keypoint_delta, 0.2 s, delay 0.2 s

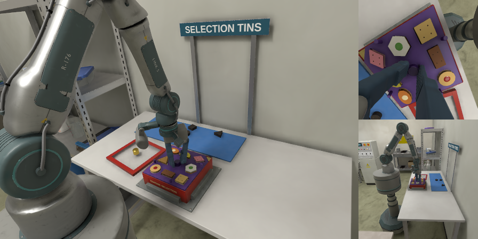R -78 531 645, 0 100 0, -98 0 -19, 23. Base. Camera 611, -5 48 88, 99 11 0

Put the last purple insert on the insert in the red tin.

R500511501495499498505499500 B500500500
